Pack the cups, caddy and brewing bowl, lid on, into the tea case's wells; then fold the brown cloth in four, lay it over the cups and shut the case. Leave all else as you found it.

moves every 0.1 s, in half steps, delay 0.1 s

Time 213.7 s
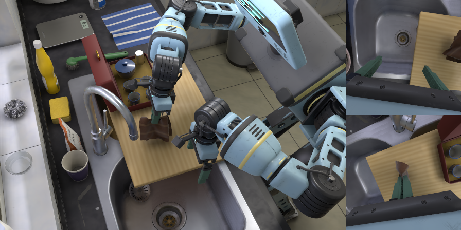C551 R481760451480598491475503597003e503717528 L512758406483598496478500598110e582722363

R477472606506486500500e488484594
R470488602504490499500
R465504596
R469518583502500501500
R472526571
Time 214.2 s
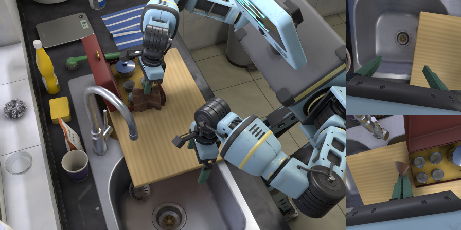C551 R473757478481598493467500594003e500715553 L512758406483598496478500598110e582722363

R475532566
R475534566
R477534562e505516557
R480534557
R484534550
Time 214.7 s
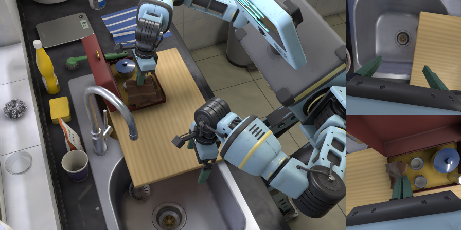C551 R467765495480598494467499594003e499721570 L512758406483598496478500598110e582722363

R486534542
R486528536
R489524530
R492518521
R495510511500500500523
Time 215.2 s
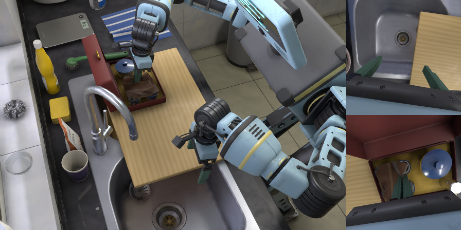C551 R464773505481598494467499594003e501726580 L512758406483598496478500598110e582722363

hold
hold
R500500500
R499496502
R499474502
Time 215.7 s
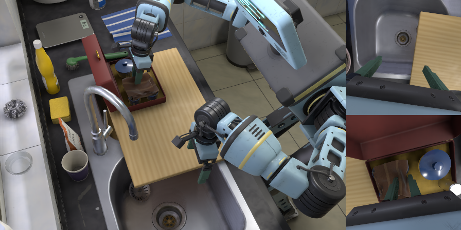C551 R463774506481598494467499594026e501727581 L512758406483598496478500598110e582722363

R497448503
R491422504499500502500
R484408504e510458488
R478400504499500504500e509454482
R472400503499500504530e508460477
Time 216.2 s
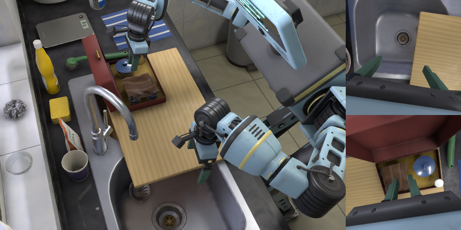C551 R460756507480598494467499594026e502721579 L512758406483598496478500598110e581722363

R461406499498500506500e505462466
R450414494e503462451
R435436486499500504500
R423460479
R425482477
